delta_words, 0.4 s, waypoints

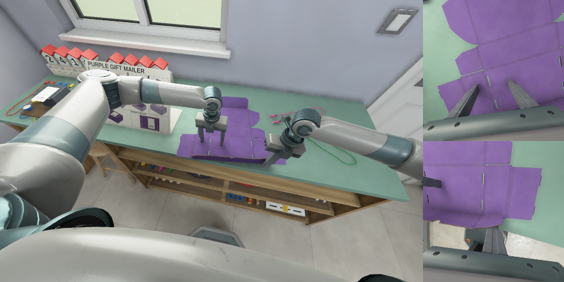R 232 616 312, -20 98 -4, 97 19 -15, 0. L 1 635 447, 0 100 0, 98 0 -22, 84. Base. Head 11 54. Camera 1450, 0 82 58, 100 0 0

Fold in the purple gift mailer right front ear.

R left 49 up 7 away 44 tipaway 5 cw 1 tipleft 7 L down 1 tipaway 0 open 1 B500500500 E500500
